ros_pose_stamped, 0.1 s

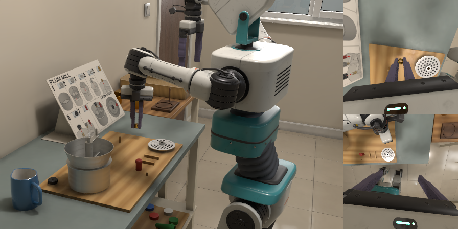R 345 -140 356, 0 0 -100, 0 -100 0, 128. L 522 -31 78, 1 0 -100, -90 -44 0, 16. Base. Camera -384 1357 738, 44 -83 -34, -87 -49 5
right_pose: {position: {x: 0.3452, y: -0.1404, z: 0.3560}, orientation: {x: -1.000, y: 0.000, z: 0.001, w: 0.001}}
right_gripper: {position: 0.1280}
left_pose: {position: {x: 0.5221, y: -0.0309, z: 0.0783}, orientation: {x: 0.848, y: -0.530, z: 0.004, w: 0.000}}
left_gripper: {position: 0.0162}
base: {forward: 0.0000, left: 0.0000, turn_left: 0.000}

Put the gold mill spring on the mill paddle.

right_pose: {position: {x: 0.3453, y: -0.1403, z: 0.3558}, orientation: {x: -1.000, y: 0.000, z: 0.001, w: 0.000}}
left_pose: {position: {x: 0.5144, y: 0.0116, z: 0.1093}, orientation: {x: 0.859, y: -0.512, z: 0.001, w: 0.003}}
left_gripper: {position: 0.0002}
base: {forward: -0.0001, left: 0.0000, turn_left: 0.000}
